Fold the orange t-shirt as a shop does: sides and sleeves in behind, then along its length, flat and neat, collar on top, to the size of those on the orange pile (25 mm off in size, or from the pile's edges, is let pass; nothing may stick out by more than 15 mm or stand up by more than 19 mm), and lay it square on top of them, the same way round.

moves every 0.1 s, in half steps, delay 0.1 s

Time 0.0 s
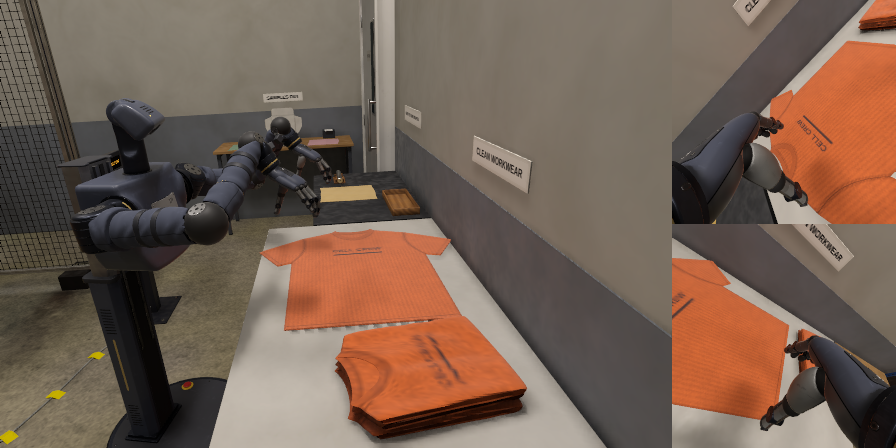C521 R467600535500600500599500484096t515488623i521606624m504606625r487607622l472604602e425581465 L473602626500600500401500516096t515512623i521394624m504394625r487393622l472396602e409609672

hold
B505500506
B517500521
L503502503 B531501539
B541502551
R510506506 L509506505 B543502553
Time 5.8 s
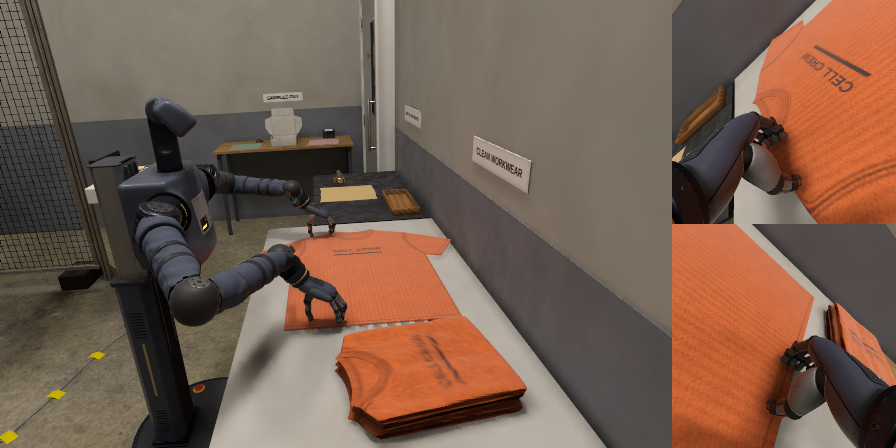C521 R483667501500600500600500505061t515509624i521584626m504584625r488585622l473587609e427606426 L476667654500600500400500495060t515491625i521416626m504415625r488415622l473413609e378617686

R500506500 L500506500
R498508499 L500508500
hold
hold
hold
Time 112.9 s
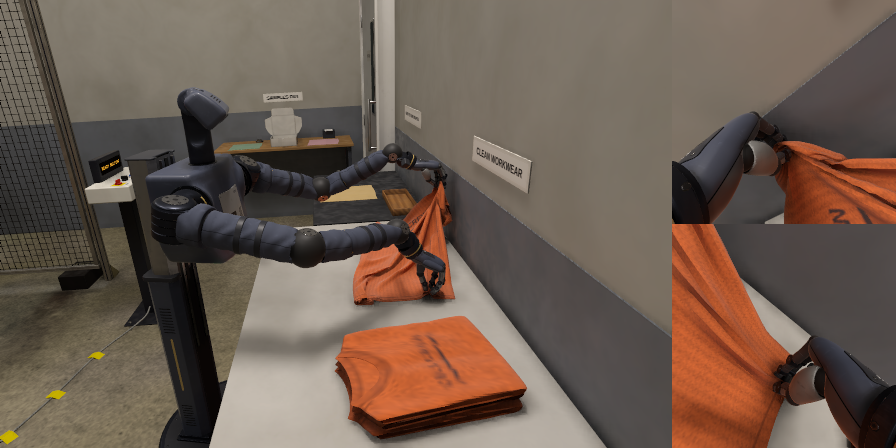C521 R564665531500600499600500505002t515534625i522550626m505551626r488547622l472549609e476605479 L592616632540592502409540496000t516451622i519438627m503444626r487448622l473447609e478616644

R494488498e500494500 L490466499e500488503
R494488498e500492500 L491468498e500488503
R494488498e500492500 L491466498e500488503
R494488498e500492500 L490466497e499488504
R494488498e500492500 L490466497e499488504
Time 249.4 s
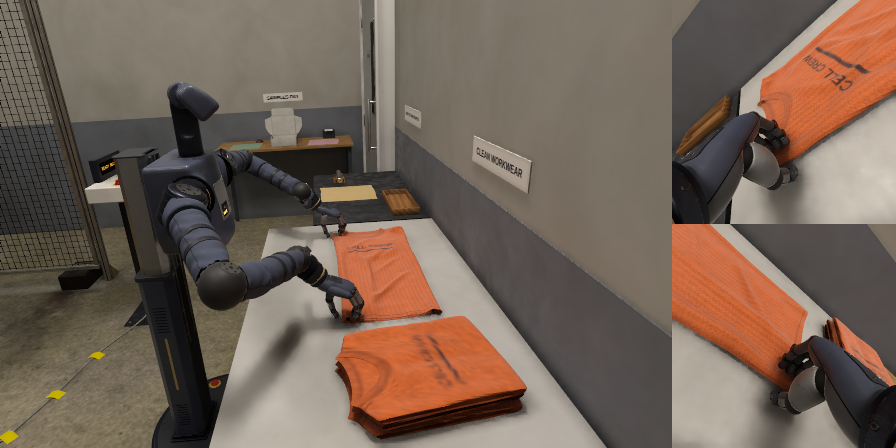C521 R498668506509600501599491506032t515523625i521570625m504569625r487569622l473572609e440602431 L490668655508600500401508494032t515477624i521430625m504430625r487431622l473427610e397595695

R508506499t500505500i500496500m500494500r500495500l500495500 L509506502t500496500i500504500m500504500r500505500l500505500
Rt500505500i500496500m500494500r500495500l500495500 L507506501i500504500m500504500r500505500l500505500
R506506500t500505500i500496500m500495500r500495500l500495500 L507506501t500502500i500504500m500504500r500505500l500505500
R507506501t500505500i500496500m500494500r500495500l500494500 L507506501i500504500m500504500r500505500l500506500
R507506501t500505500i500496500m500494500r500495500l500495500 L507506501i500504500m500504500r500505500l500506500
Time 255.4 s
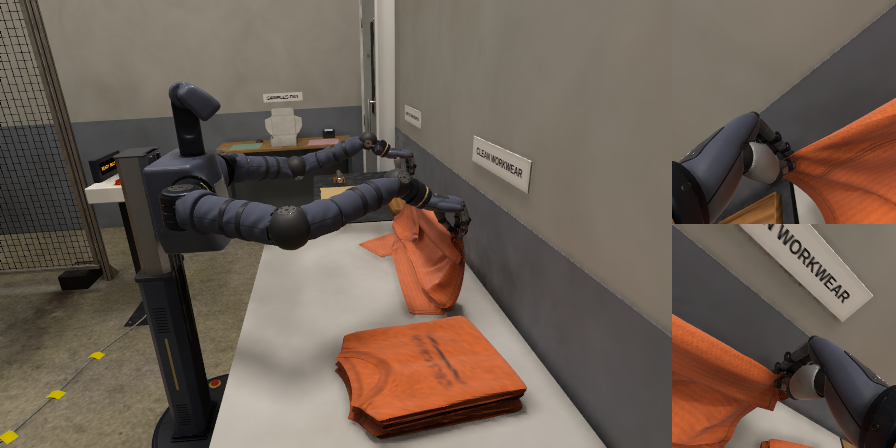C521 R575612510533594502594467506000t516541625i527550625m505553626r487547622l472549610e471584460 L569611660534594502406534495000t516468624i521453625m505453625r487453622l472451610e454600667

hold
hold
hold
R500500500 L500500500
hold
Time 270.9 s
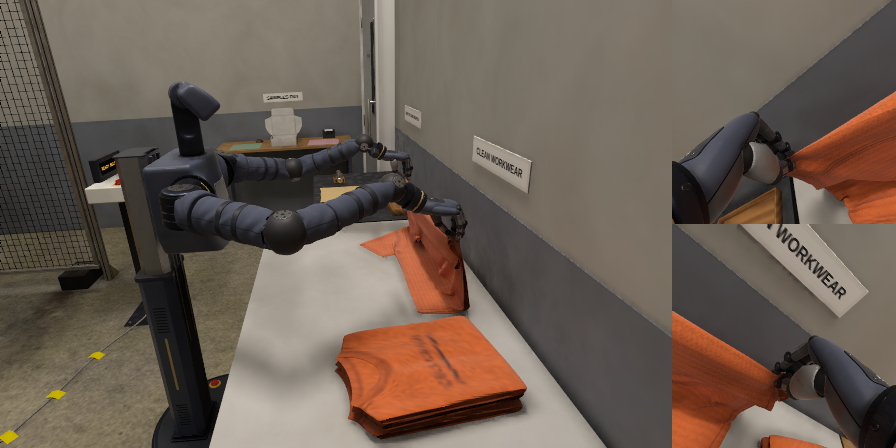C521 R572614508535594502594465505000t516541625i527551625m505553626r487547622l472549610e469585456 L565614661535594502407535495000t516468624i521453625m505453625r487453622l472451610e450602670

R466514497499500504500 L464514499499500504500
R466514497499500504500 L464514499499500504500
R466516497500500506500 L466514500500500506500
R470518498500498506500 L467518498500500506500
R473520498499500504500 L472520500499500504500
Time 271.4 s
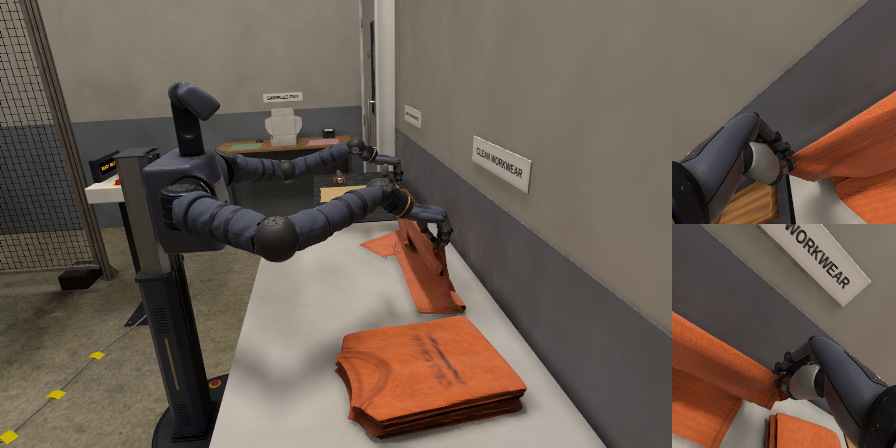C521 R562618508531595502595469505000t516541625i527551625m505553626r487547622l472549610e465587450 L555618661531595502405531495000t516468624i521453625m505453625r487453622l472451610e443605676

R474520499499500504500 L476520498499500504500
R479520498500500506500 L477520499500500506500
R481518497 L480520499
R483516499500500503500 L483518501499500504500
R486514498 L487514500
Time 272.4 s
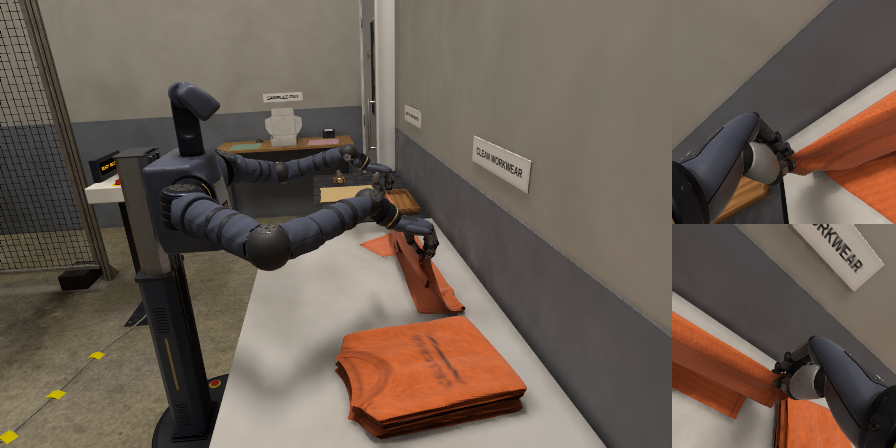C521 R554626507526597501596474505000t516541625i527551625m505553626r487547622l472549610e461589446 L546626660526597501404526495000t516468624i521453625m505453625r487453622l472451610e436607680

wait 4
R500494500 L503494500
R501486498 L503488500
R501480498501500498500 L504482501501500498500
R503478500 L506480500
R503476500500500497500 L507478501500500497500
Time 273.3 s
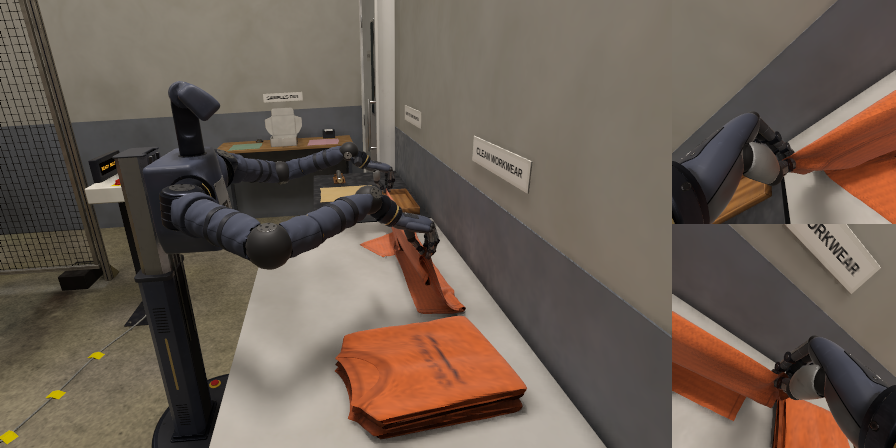C521 R554623507526596502596474505000t516541625i527551625m505553626r487547622l472549610e461588446 L547624660526596502404526495000t516468624i521453625m505453625r487453622l472451610e437607679

R503476500 L507478501
R504478498 L507478501500500497500
R504478498500498497500 L507480498
R503480500 L506482500
R501484498 L503486500
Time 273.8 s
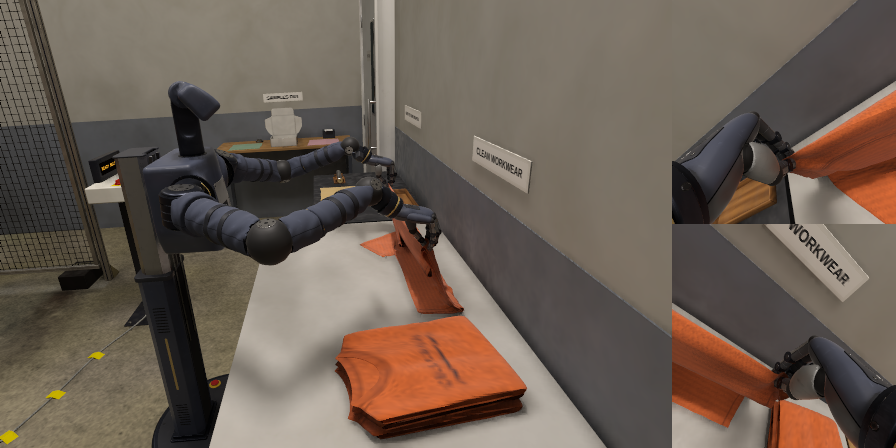C521 R555617507528596502596472506000t516541625i527551625m505553626r487547622l472549610e462586447 L549618660528596502404528495000t516468624i521453625m505453625r487453622l472451610e439605678

R500490500 L502492501
hold
L500498500
L500498500501500498500
hold
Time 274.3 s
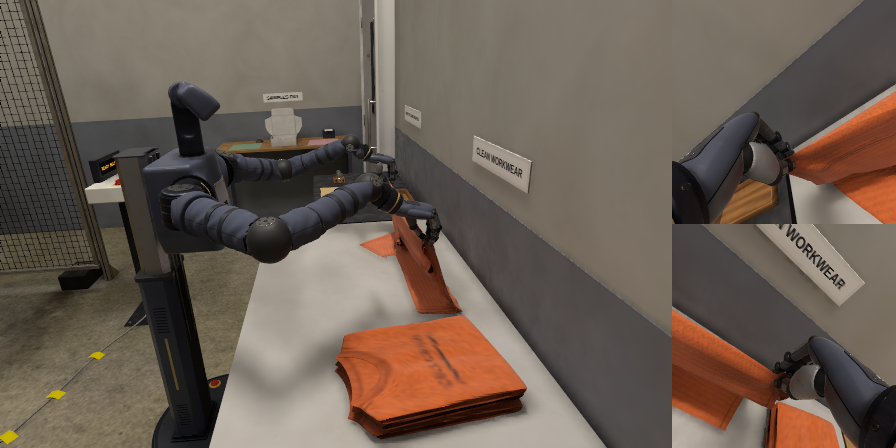C521 R555615507529596502596471506000t516541625i527551625m505553626r487547622l472549610e462585447 L550616660528596502404528495000t516468624i521453625m505453625r487453622l472451610e440604678

hold
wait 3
R501496498 L500494500
R501490498501502498500 L500486500498500499500
R503486500 L503480500
R503484500500500497500 L503478500
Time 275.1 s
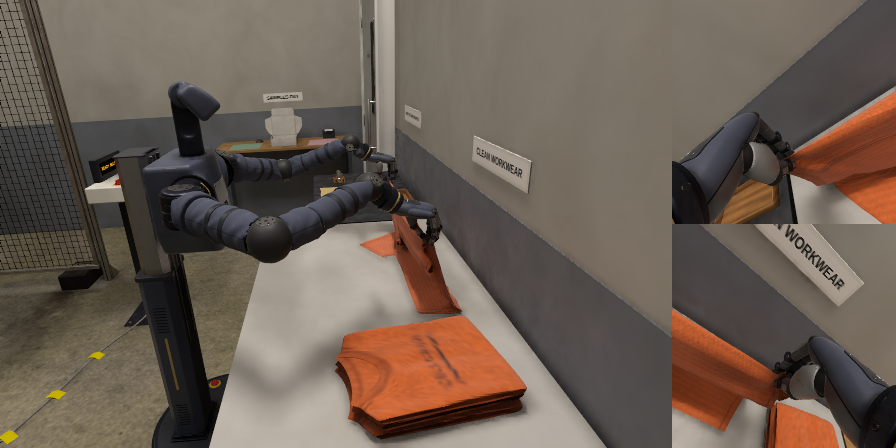C521 R556615507529596502596471506000t516541625i527551625m505553626r487547622l472549610e462585447 L550615660529596502404529495000t516468624i521453625m505453625r487453622l472451610e440604678

R506482500 L503476500
R506482500 L503476500501500498500
R503484500 L504476501500500497500
R503484500500500497500 L503478500
R503486500 L502480501
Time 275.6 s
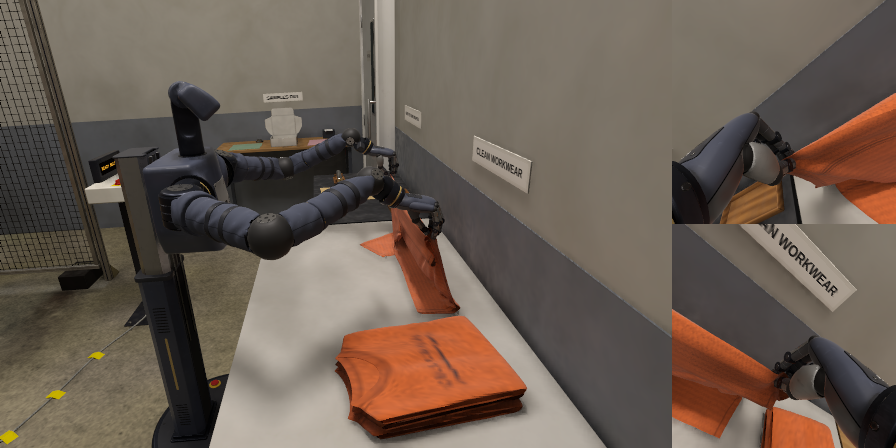C521 R557610507530595502595470505000t516541625i527551625m505553626r487547622l472549610e463583448 L551609660530595502405530495000t516468624i521453625m505453625r487453622l472451610e442602677

R503490500 L502484501
R500494500 L502492501
hold
hold
hold
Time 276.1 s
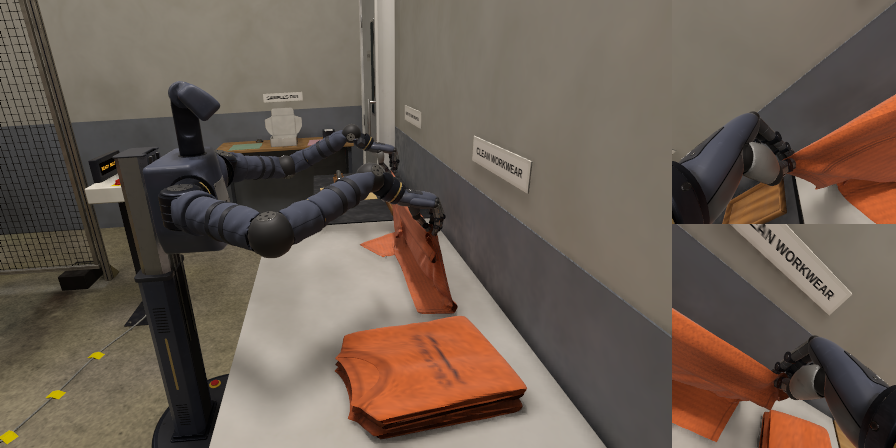C521 R558608507531595502595469505000t516541625i527551625m505553626r487547622l472549610e463583448 L552605661530595501405530495000t516468624i521453625m505453625r487453622l472451610e443600677

hold
hold
hold
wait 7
R497504500 L494504500
R494508498 L490512499e485500511
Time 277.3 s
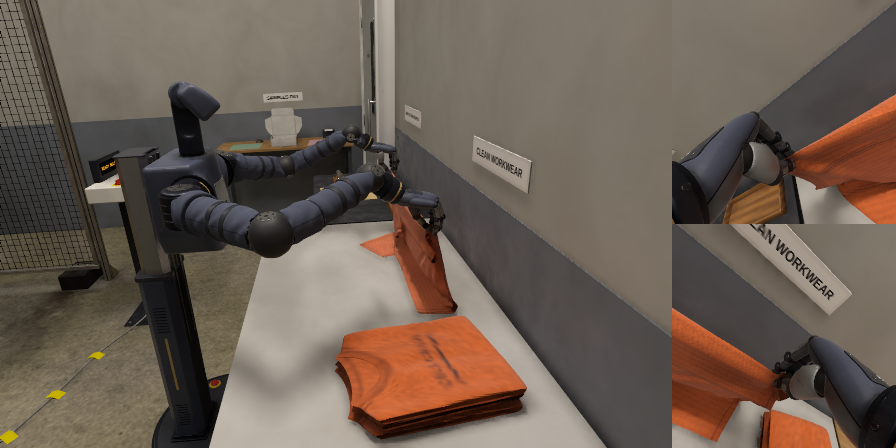C521 R558608507531595502595469505000t516541625i527551625m505553626r487547622l472549610e463583448 L552605660531595501405531495000t516468624i521453625m505453625r487453622l472451610e443600677

R491512498499500502500 L489516501
R490512499 L487518500
R490514499 L486520498
R488516498500500503500 L487520500502500501500
R486518498 L484522500
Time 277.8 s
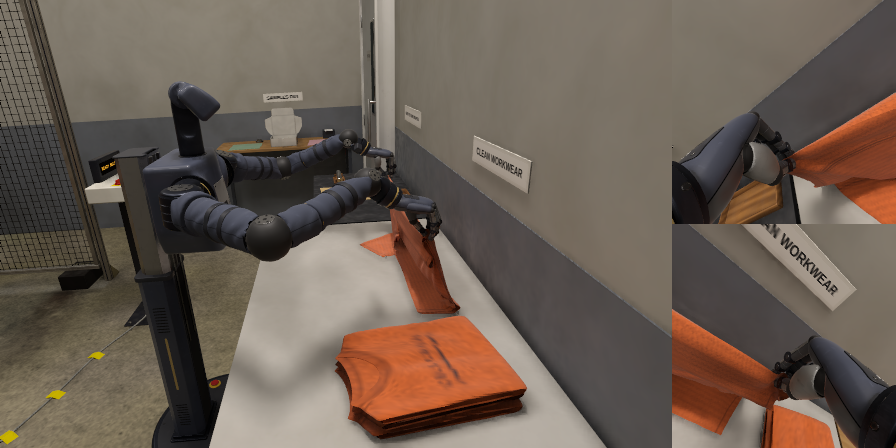C521 R555611507530595501595470505000t516541625i527551625m505553626r487547622l472549610e462584447 L548611660531595502405531495000t516468624i521453625m505453625r487453622l472451610e439602679

R486520498 L483524499
R483520499 L480524499499500502500
R482522500500500503500 L479522500
R481524497 L477524499500500503500
R481526497500500503500 L480526499
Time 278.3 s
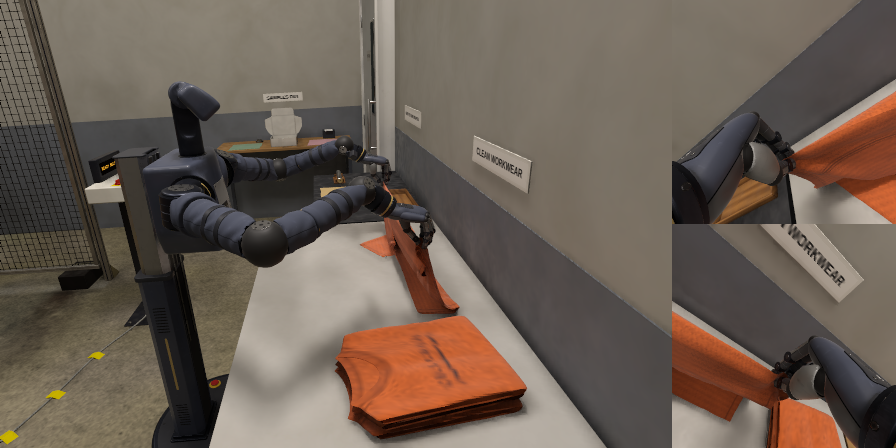C521 R551617507528596502596472505000t516541625i527551625m505553626r487547622l472549610e460586445 L543617660529596502405529495000t516468624i521453625m505453625r487453622l472451610e434604682

R483530499 L483530499500500503500
R487532500500500503500 L484530500
R490534499 L487534500500500503500
R490536499500500503500 L489536501499500504500
R488538498499500504500 L489536501
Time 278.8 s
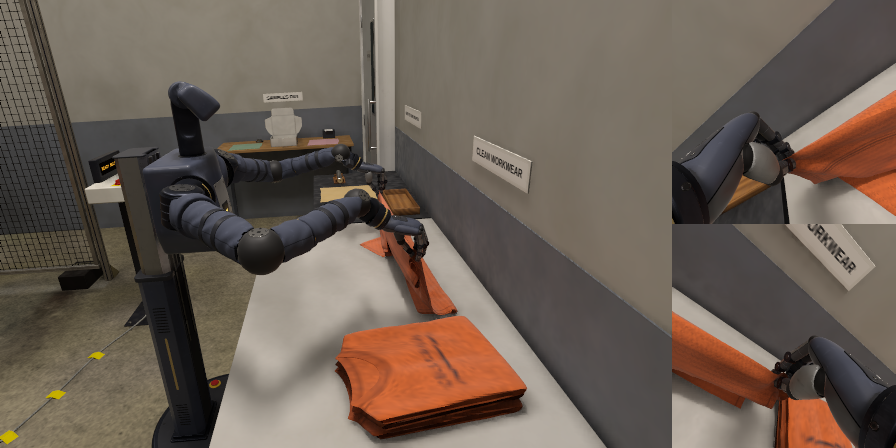C521 R547626507526596502596474505000t516541625i527550625m505553626r487547622l472549610e458589443 L539626660527596502404527495000t516468624i521453625m505453625r487453622l472451610e429606684

R488536498 L489536501500500503500
R486534498500500503500 L487536500500500503500
R483534499500500503500 L483534499499500504500
R480534499499500504500 L480532499
R479532498 L479532498500500503500
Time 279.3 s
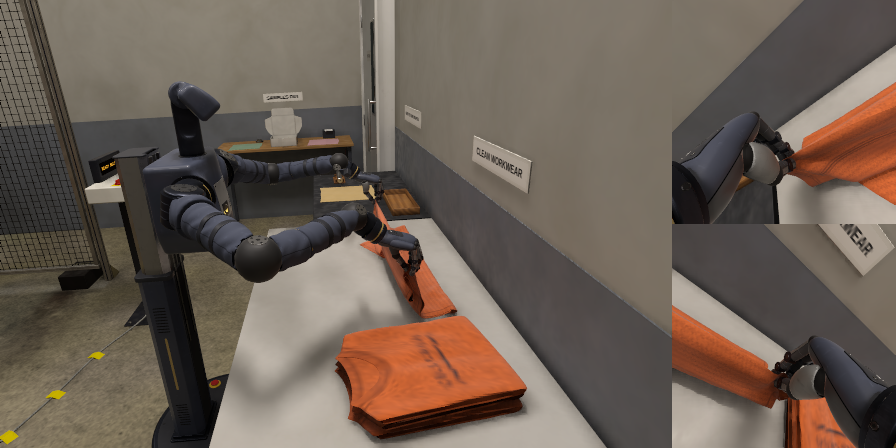C521 R543637506523597501597477505000t516541625i527550625m505553626r487547622l472549610e456593442 L535636660524597501403524494000t516468624i521453625m505453625r487453622l472451610e426609685

R476530498500500503500 L476532501500500503500
R476530498500500503500 L474530499500500503500
R474526499500500503500 L474526499500500503500
R473524498500500503500 L473524498500500503500
R470522498 L470522498500500503500
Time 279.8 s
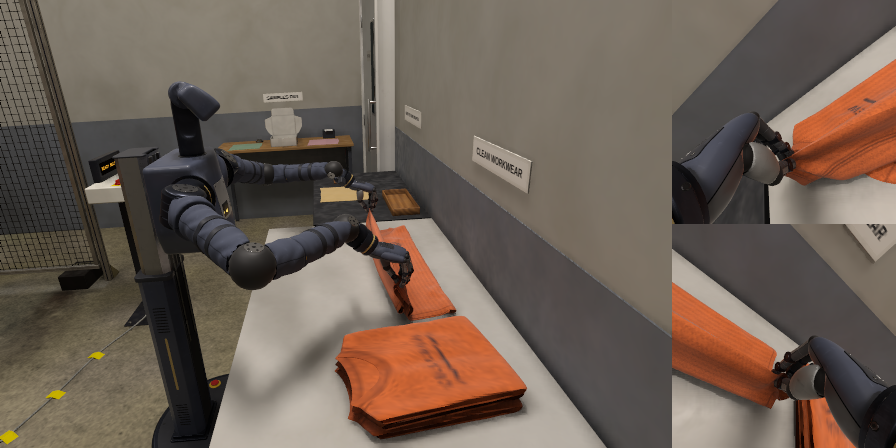C521 R536645506521598501598479505000t516541625i527550625m505553626r487547622l472549610e453596440 L528644659522598502403522494000t516468624i521453625m505453625r487453622l472451610e420610687

R469520497499500502500 L470520498
R470520498 L469520500499500502500
R472520500 L470520498
R473520498500500503500 L474520499
R474520496 L477520499500500503500
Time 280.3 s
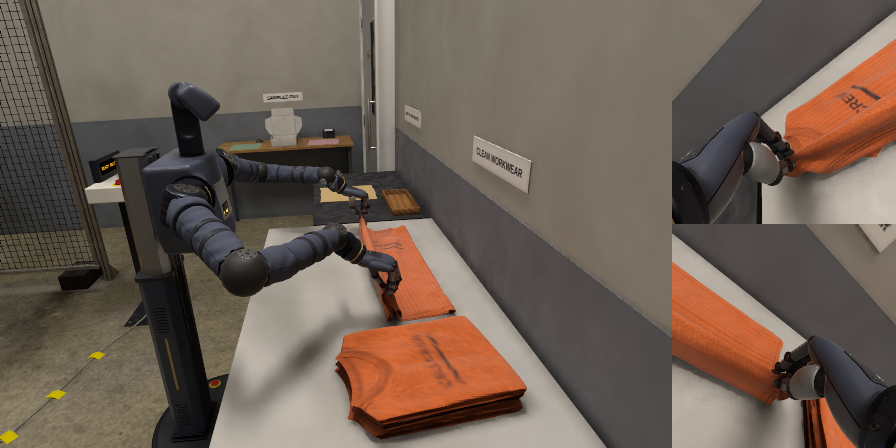C521 R528650506520598501598480505000t516541625i527550625m505553626r487547622l472549610e449598437 L520650659520598501402520494000t516468624i521453625m505453625r487453622l472451610e413608689

R476520498 L477520499
R477520499 L477518499
R480518499500500503500 L477518499
R480518499 L480518499
R483516499 L483518499
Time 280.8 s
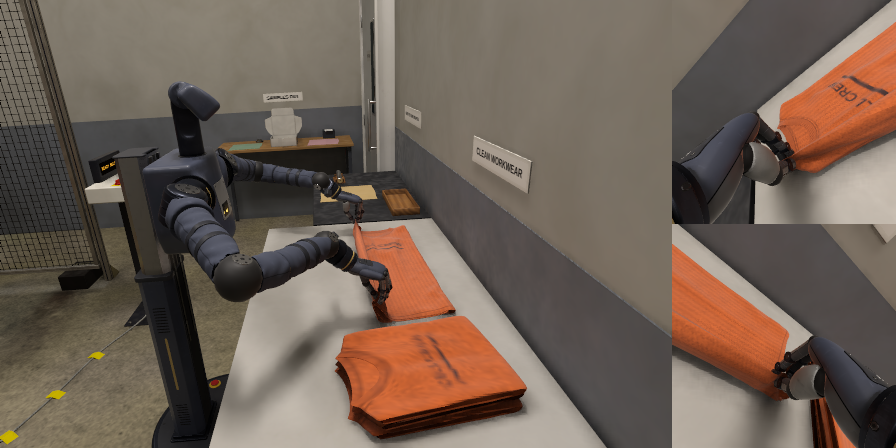C521 R521656505518598501598482505000t516541625i527550625m505553626r487547622l472549610e446600435 L514656658519598501402519494000t516468624i521453625m505453625r487453622l472451610e408607691

R486516498 L484516500500500503500
R486514498 L486514501
R487512500 L487512500
R493508499 L492508501
L497502500
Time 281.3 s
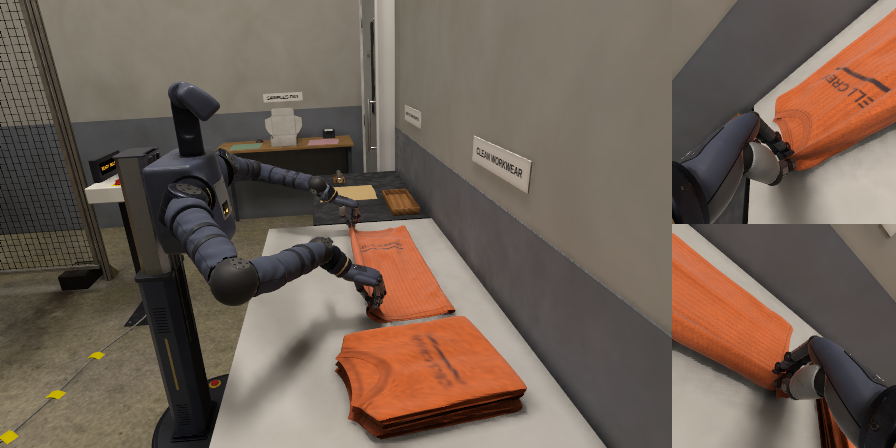C521 R518660505518598501598482505000t516541625i527550625m505553626r487547622l472549610e444601434 L510660658518598502402518494000t516468624i521453625m505453625r487453622l472451610e405606692

hold
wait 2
R496502499 L497502500
R492504501 L493504499
R489506501499498502500 L488506498499502502500
R489508501 L487508497
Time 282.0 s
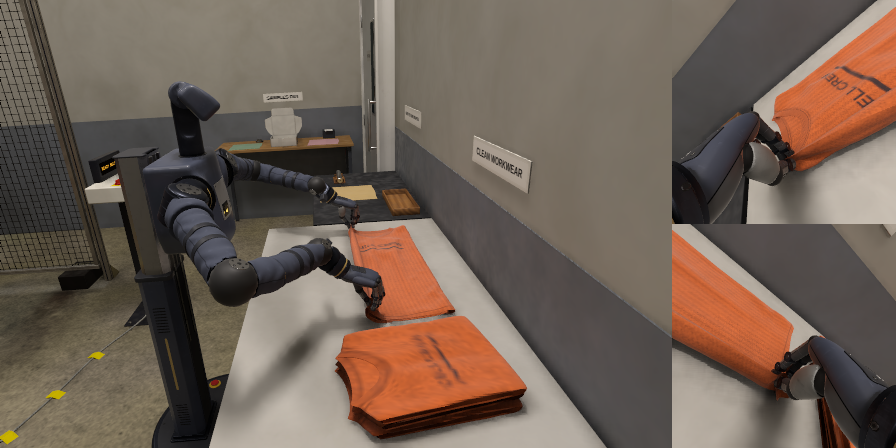C521 R517660505518598501598482505000t516541625i527550625m505553626r487547622l472549610e444601434 L509661658518598501402518494000t516468624i521453625m505453625r487453622l472451610e405606692

R489510501 L487510497
R487510502 L486510498
R486508501e498498499 L484510497
R486508501e498498499 L485508496
R487508502e497500497 L487508497
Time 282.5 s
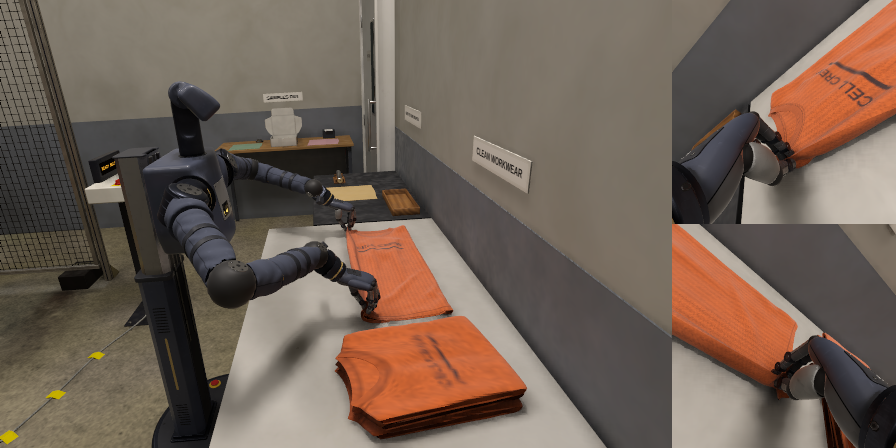C521 R513663505517599501598483506000t516541625i527550625m505553626r487547622l472549610e443602433 L505663657517598501402517495000t516468624i521453625m505453625r487453622l472451610e402604693

R487508502 L487508497
R490508502 L490508497
R492506501 L491506498
R494504500
L498500499
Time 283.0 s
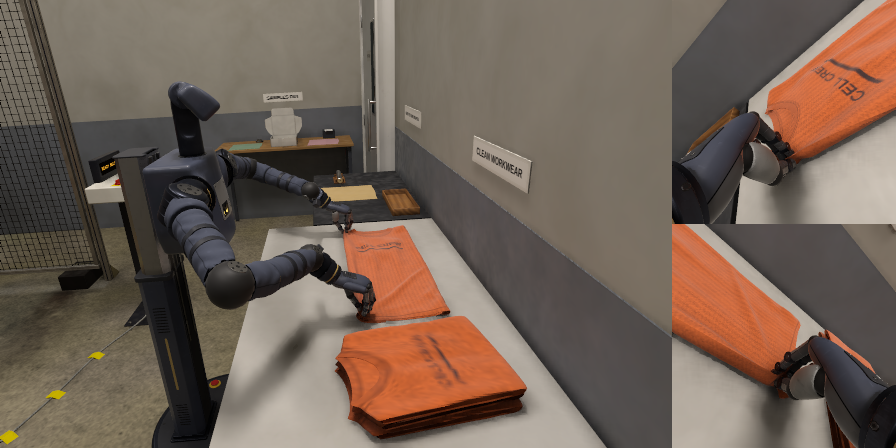C521 R510665506517598501598483506000t516541625i527550625m505553626r487547622l472549610e442602433 L502665656517598501402517495000t516468624i521453625m505453625r487453622l472451610e401603693

hold
hold
R500500503500500503500 L498500499500500503500
Rt502521490i493493496m499495496r499505500l499505500 L497500497t502478492i499508496m499501498r500495500l499495500
R497500503500502503500t500499497i495505499m499509499r500513501l498514501 L497500497499498504500t500495498i500489502m499486501r500487501l498487501
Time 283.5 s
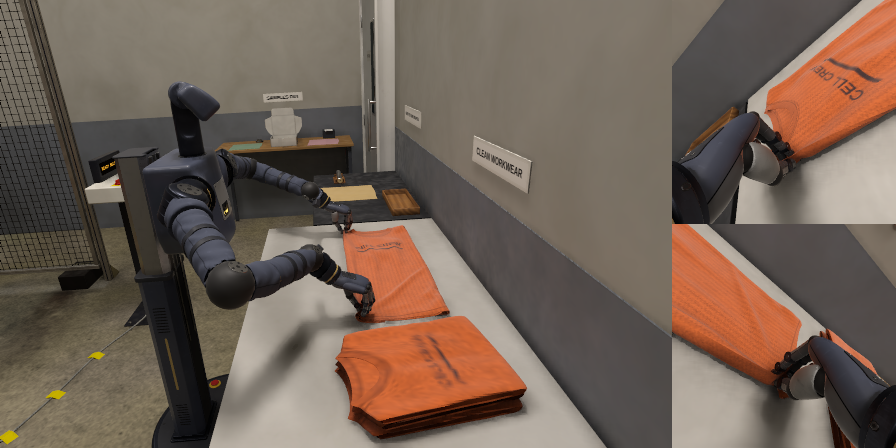C521 R510665506516599501599484506000t516541625i527551625m505553626r487547622l472549610e443603433 L502665656516599501401516495000t516468624i521453625m505453625r487453622l472451610e401603693

R495500503500502506500t500483500i496518501m500515500r500520500l499521500 L494500498500498506500t499509500i500480501m499475502r500480500l500477500
R494498500500500506500t501478501i498516500m500518500r500520500l501521500 L494500498500500506500t499514501i500477500m500480501r500480500
R496498499499500504500t501479501i498517500m500513500r501513499l502513499 L493498499i500483499m500488499r500488499
R493496499499500504500t500491500i498508499r500507500l502506499 L494496500499500504500t500507501m500495499r500493499l501495499
R494494500499500504500t500498500i499503500m500501500 L494494500499500504500t500502500i500498500m500498499
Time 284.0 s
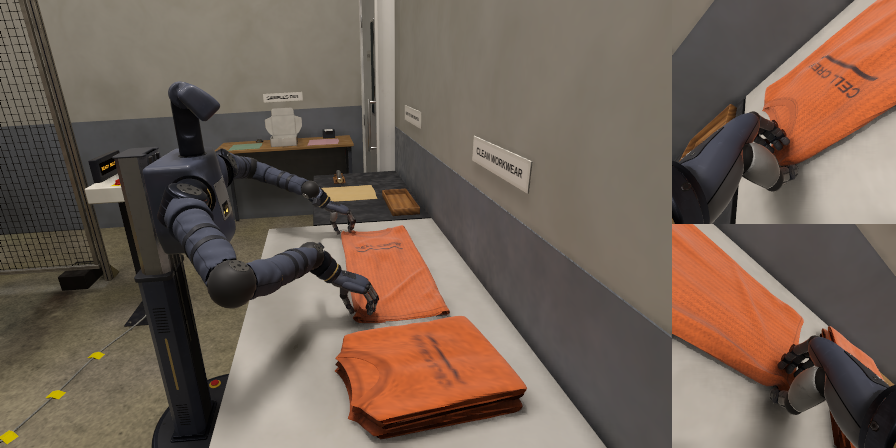C521 R509665507512599501599488505036t515521624i521571625m504572625r487571622l472573610e443602434 L500665656512599501401512494034t515478624i521428625m504429626r487430622l472427610e401603693

R494492500502500504500l500501500 L496492499499500504500
R496488502502500504500 L496490499500500506500
R497484500499500504500 L497484500500500506500
R500478500499500504500 L500478500
R502474501499500504500 L501472498499500504500
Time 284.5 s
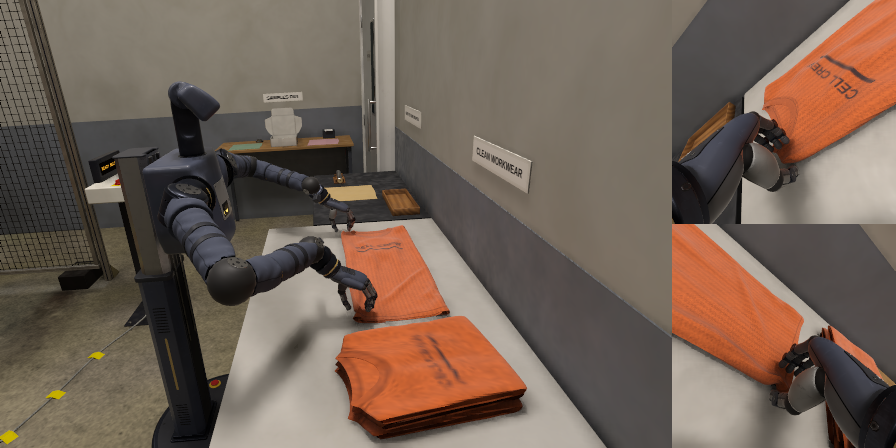C521 R507662507508600500600492505037t515521625i521573626m504572625r487572622l472575609e443600433 L499662656508600501400508494036t515479624i521428625m504428625r487427621l472426609e401602693

R503470503500500506500 L503470497500500506500
R505468507499500507500 L506466492500500506500
R505466510499500507500 L506468490499500507500e518500497
R508468512499500507500 L508470488499500507500e521500497
R508474512500500506500 L509474489499500507500
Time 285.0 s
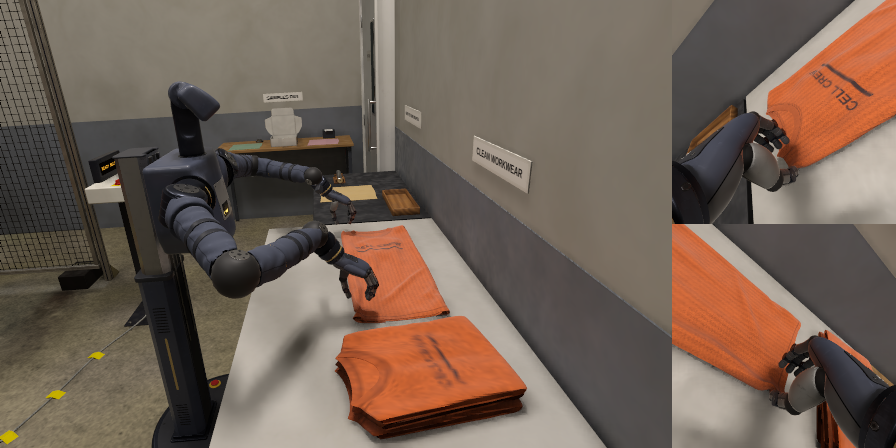C521 R508653508502600500600498505037t515521625i521573626m504572625r487572622l472575609e446597434 L500653654502600500400502494036t515479624i521428625m504428625r487427621l472426609e404601693

R505486507 L505484494
hold
R500498500
hold
hold
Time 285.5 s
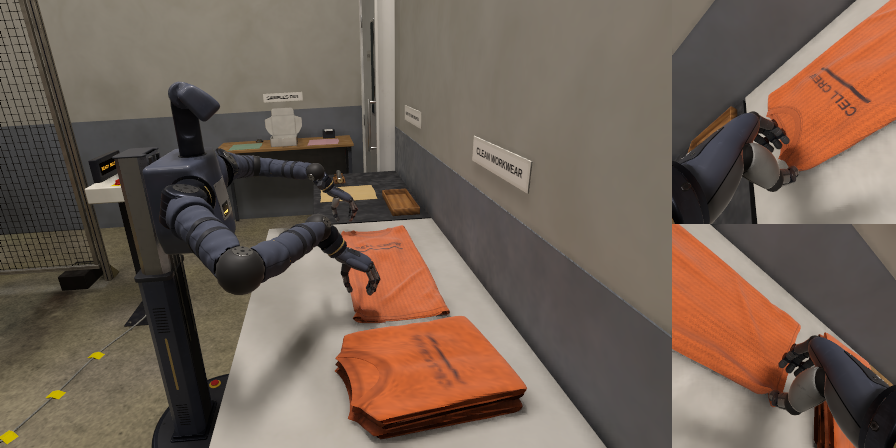C521 R509651510500600500600500505037t515521625i521573626m504572625r487572622l472575609e448596435 L501651653500600500400500494036t515479624i521428625m504428625r487427621l472426609e407601693

hold
hold
L503502500
hold
L500500500
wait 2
B500500502
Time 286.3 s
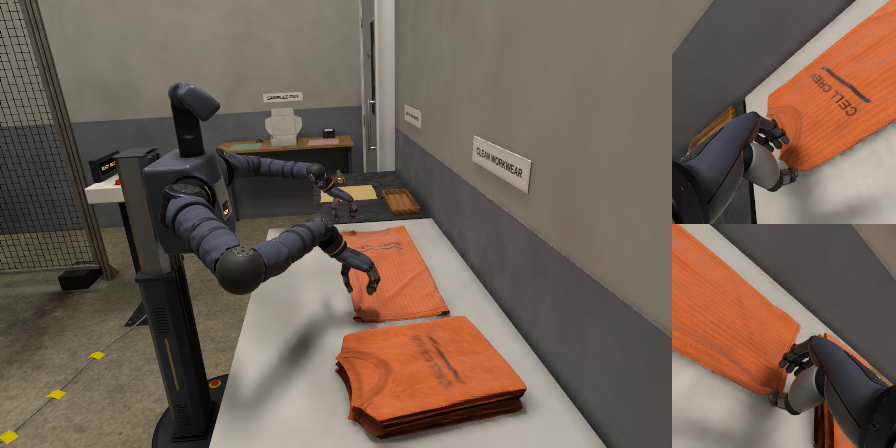C521 R509651510500600500600500505037t515521625i521573626m504572625r487572622l472575609e448596435 L501651653500600500400500494036t515479624i521428625m504428625r487427621l472426609e407601693

B500500509
B500500519
B500500530
R500500503499498502500 B500500539
L497500503 B500500547
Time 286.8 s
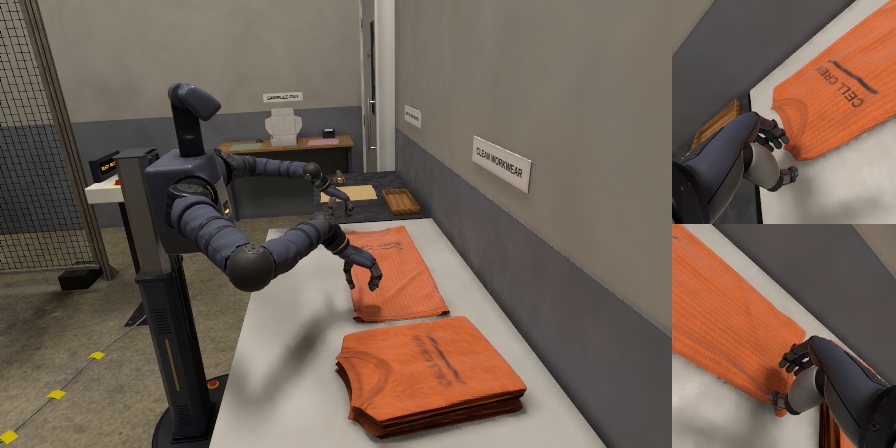C521 R511651516500600501599500510037t515521625i521573626m504572625r487572622l472575609e454596439 L496651659500600500401500489036t515479624i521428625m504428625r487427621l472426609e400602694

R499498502500500500500 B500500554
R499498502 B500500561
B500500567
L499500502 B500500572
R499500502 B500500575
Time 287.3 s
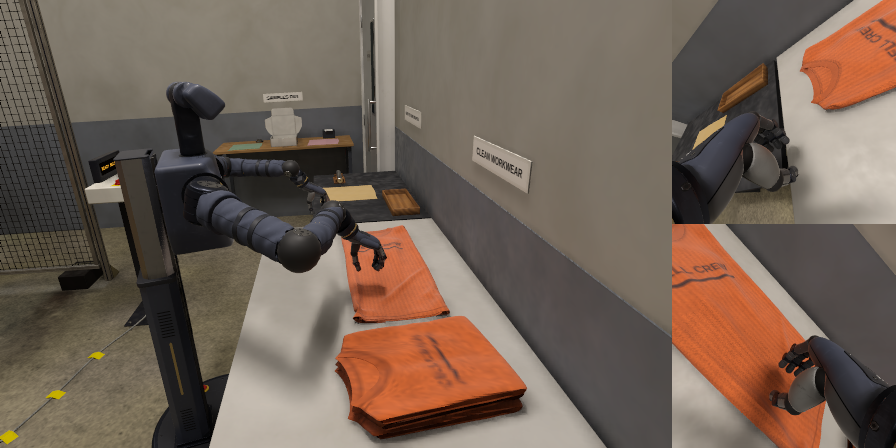C521 R517651547500600500595500532037t515521625i521573626m504572625r487572622l472575609e478596459 L470651682500600500405500468036t515479624i521428625m504428625r487427621l472426609e369601695

B500500578
B500500579
B500500579
B500500577
B500500574
